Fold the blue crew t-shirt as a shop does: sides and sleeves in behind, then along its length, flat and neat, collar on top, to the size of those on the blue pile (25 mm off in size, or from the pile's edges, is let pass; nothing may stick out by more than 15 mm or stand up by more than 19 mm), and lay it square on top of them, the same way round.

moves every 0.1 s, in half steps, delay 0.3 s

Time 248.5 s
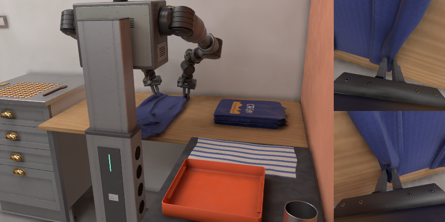C520 R525658751497594535405486527014e556571676 L479658770524594526407514534014e412568725

R500500500500500500511 L500500500500500500511
R500494500 L500494500
R499486498500498500500 L499486498500502500500
R501478497500496500500 L497478499
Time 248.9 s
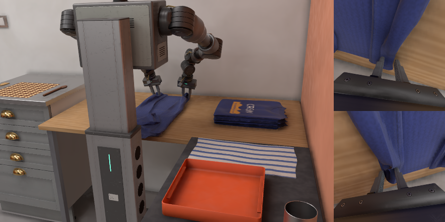C520 R525658751496594535405486528029e556571676 L478658769524594526407514534028e412568725

R500472496500496500500e516480502 L497472497500504500500
R501468493500492500500 L496468495500508500500
R502464490500488500500 L493464494500512500500
R504462485497484499500 L487462490499518503500
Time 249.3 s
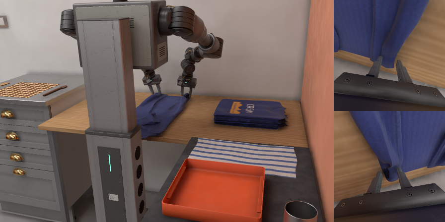C520 R525655751496594535404486526040e557570675 L478655769524594526407514535039e410567726

R508462479497478497500 L482460484498524505500
R510460474494470496500 L476460480497528508500
R510464467491466495500 L473464477497532508500
R509466466493464494500 L469466474497536508500e471462515
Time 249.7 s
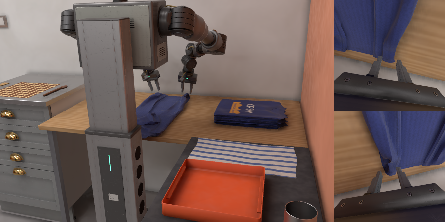C520 R526648748494594534403487519040e562565675 L477648768525594524411513543039e406563729

R510470463492464492500 L468470472498538510500
R509472461492464492500 L470472472498536510500
R509476461493466494500 L470476472498534510500
R509478461493468494500 L469478470498532510500
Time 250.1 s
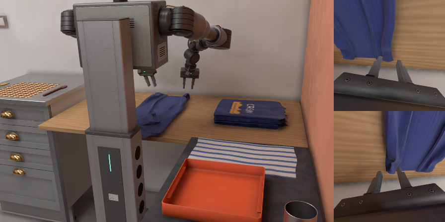C520 R528641742490595528401490496040e568559674 L471641763525595517422510562039e399556732

R507480460493470494500e517472495 L471480469499530507500
R506480458495468493500 L470482467499530507500
R505482456495468493500 L468482466499532507500
R506482454495470493500 L469482463500530509500
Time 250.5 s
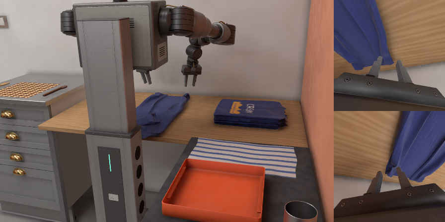C520 R530635734488597521404494472040e572554672 L465635758521597510439505579039e394550733

R503484453496470495500 L469484463501530508500
R503486453496470495500e518476490 L469484463501530508500
R503486453497470493500e516464493 L470486461501530506500
R502486454497470493500e515464494 L470488461499530507500
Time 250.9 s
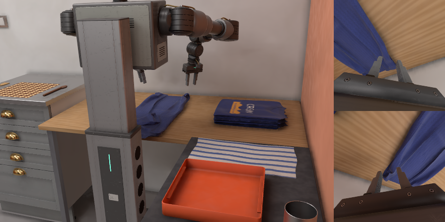C520 R531631725489598515413498451040e576549670 L458631750518598505458503591039e389546734

R502488454496472495500e511468495 L470490461499530507500
R500490454496472495500e509468496 L471490463499528507500e490470502
R502492454496472495500e507474497 L472490462501526506500e490462502
R500492454495472493500e507482497 L473490459501528506500e494472501
